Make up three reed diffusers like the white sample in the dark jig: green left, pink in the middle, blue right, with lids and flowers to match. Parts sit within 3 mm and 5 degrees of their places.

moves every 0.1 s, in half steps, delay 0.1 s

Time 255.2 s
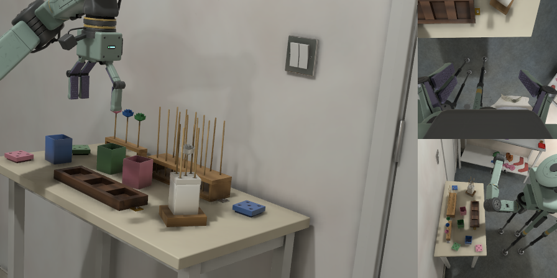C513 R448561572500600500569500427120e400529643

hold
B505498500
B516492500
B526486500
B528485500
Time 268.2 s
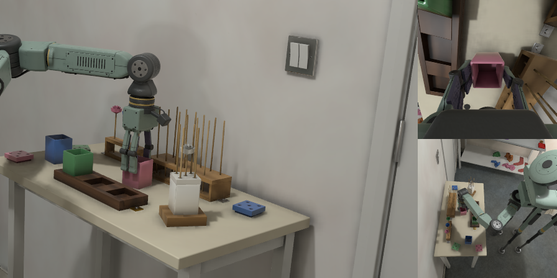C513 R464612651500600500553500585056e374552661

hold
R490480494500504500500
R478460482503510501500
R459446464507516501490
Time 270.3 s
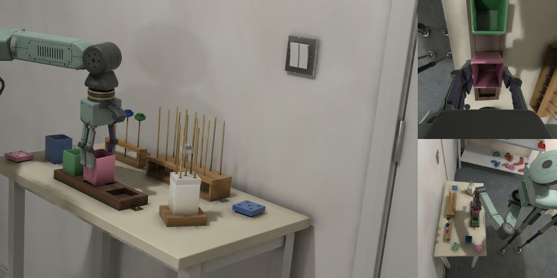C513 R442605632500600510571493570055e356546656

R500504496
R500506496
R499508498
R498508501496500500500
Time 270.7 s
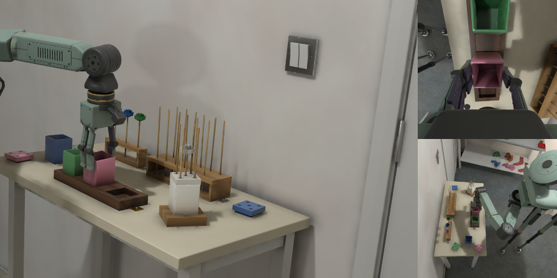C513 R442607631501599510571493570055e357547656

R499508503492500502500
R500510504492500502500
R500510504491500500500
R498508505489500501500
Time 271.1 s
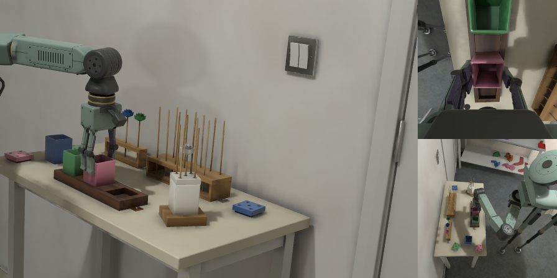C513 R442609632500600505571496570055e356549657

R498506505491500500500
R499506503
R500504500
hold
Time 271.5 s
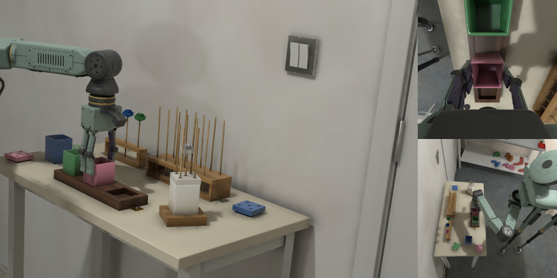C513 R442610633500600500571500570055e354552657

hold
R500500500
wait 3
R500500500500500500510
R500500500500500500507
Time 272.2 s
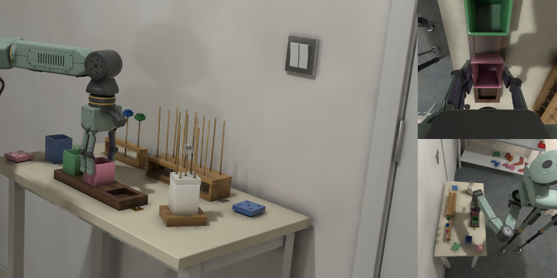C513 R442610633500600500571500570055e354552657

hold
hold
R500494500500500500506
R500476500
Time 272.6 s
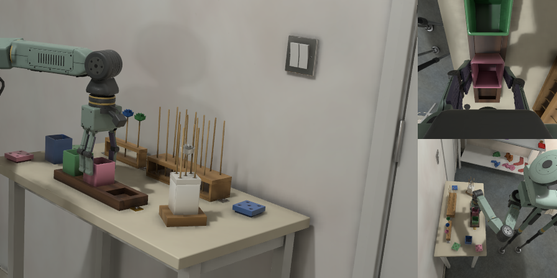C513 R442610633500600500571500570062e355552657

R498460501500500500510
R496458506
R489466519
R475474541
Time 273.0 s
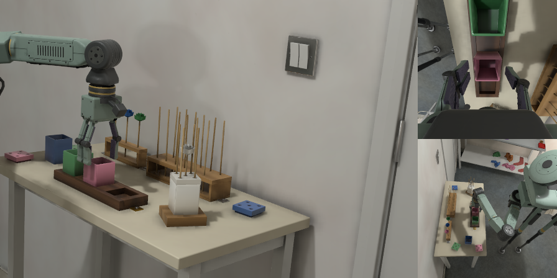C513 R441603633500600500571500570074e354549656

R459480562500502500500
R451484574
R450486581500502500500
R449490580501504502500e454504478
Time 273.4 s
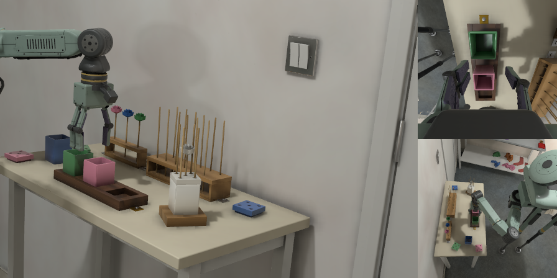C513 R432598648501600500572500569074e341552652

R448496578501504502500e457480470
R449502580e460486472
R446508583500504500500
R445512584
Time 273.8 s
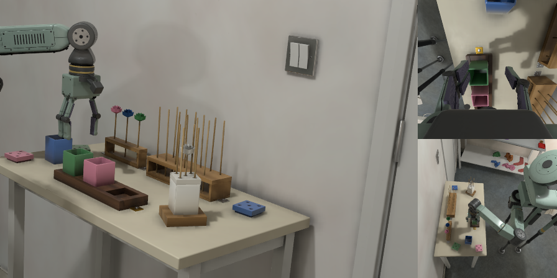C513 R421597666500600500574500567074e332552646

R447512580503502501500
R447512580503502501500
R450514577
R460512561
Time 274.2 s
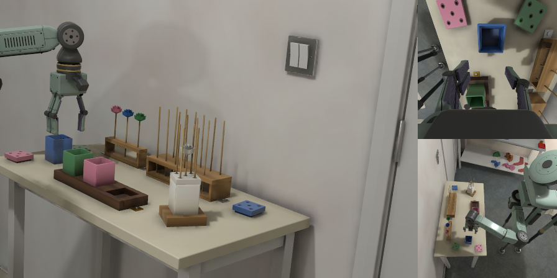C513 R410600682500600500575500566074e329555645

R473510542
R489506519
R499504503
hold
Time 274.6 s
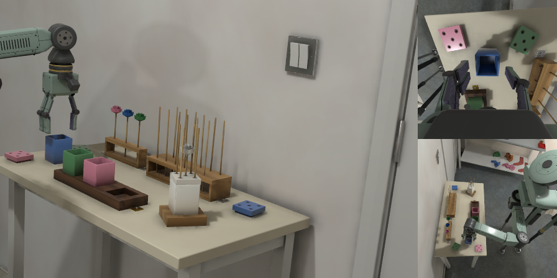C513 R404602691500600500575500566074e328557644

hold
R500500500
hold
R500506500
R500524500
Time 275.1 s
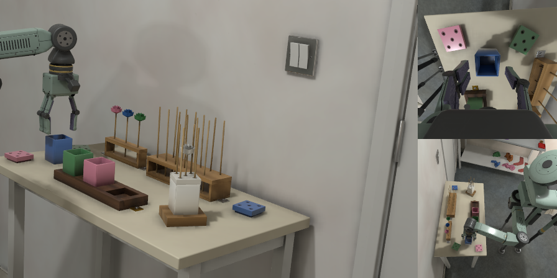C513 R404603691500600500575500566074e328557644

R500540500
R501544502
R499538503500500500475
R498522501
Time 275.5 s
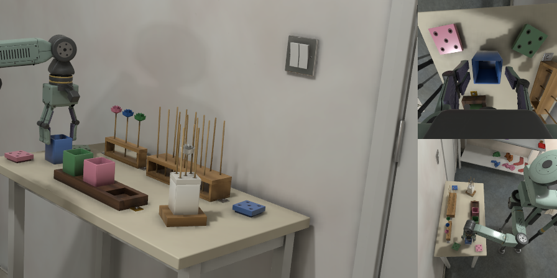C513 R404610691500600500575500566074e327560645

R500508500
hold
hold
hold
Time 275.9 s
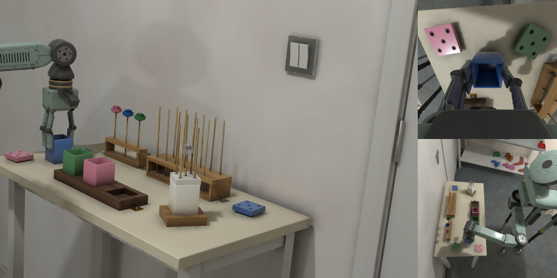C513 R404612691500600500575500566056e327562645

hold
hold
R504478494500500500490
R513454485
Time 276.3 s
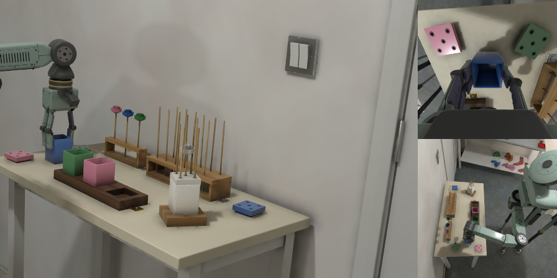C513 R404612691500600500575500566055e327562645

R529440468
R545436450
R555438438502500499500
R557448433
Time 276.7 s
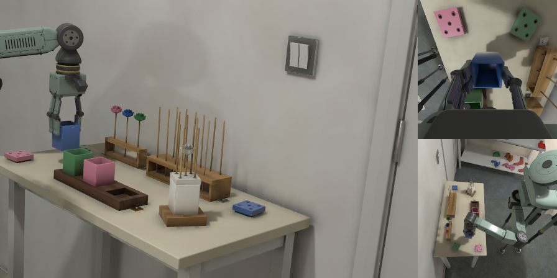C513 R411599683500600501575500566055e330555645

R558456426502498499500
R559460423503498501500
R557464420503498501500
R555470421502498499500
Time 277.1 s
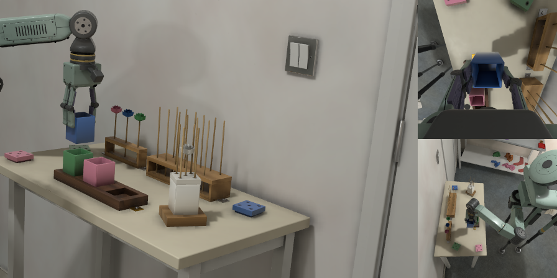C513 R424589666500600503575498567055e336547647

R554474419502498499500
R554478414502498499500
R554486412502498499500
R554492412502498499500
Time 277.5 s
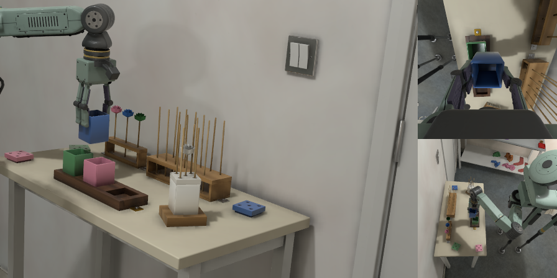C513 R436584648500600505573497568055e346539649

R554500412502498499500e570492522
R554510414502498499500e576500524
R555526421502498499500e584510527
R552542427502498499500e588520527
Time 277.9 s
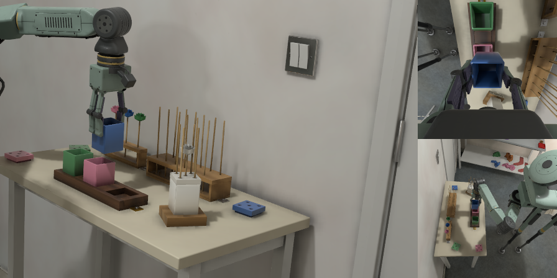C513 R448586629500600508572495569055e361535653

R547560436e580520519
R539568451502500499500
R527564467
R513548485
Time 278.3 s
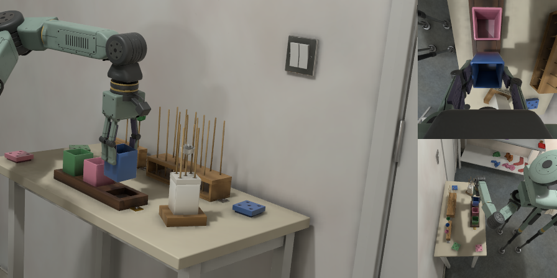C513 R458600615499600510572494569055e381539657

R505528496
hold
R501500502
hold
hold
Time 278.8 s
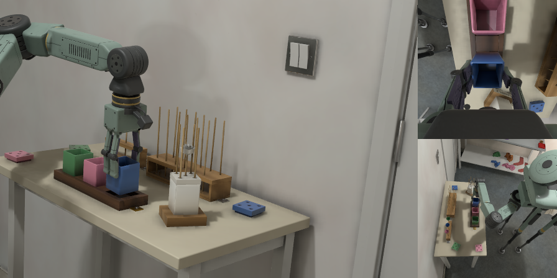C513 R458604615500600509572494569055e382540657

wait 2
R500500500
R502502499
R502502499
R502504499
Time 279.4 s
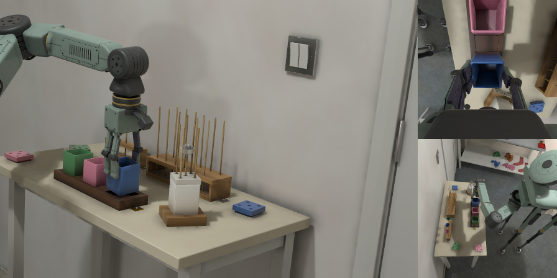C513 R459605615500600509572494569055e382540657

R500504500
R500504500
R499504498
R500504496
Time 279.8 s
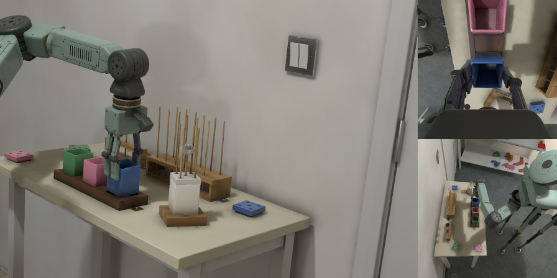C513 R459606615500600509572494569055e382540658

R500504496
R499506498
R501508502497500499500
R500508504493500499500
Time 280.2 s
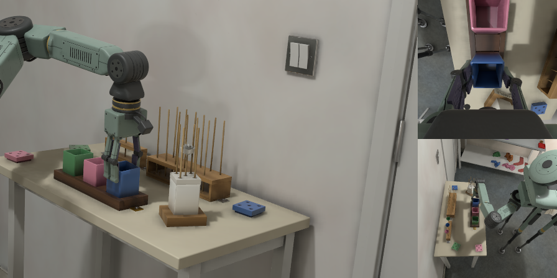C513 R459607614500600509572494569055e383541658

R500508504491500500500
R500508504491500500500
R501508506491500500500
R500508504493500499500
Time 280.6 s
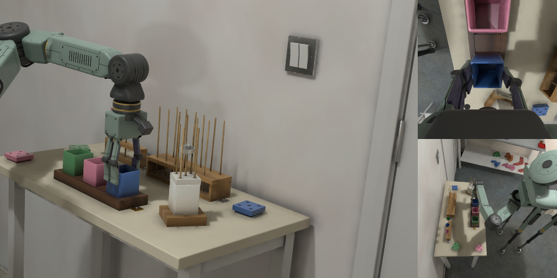C513 R459609615500600501572499570055e380546659

R499508503
hold
R500502500
hold
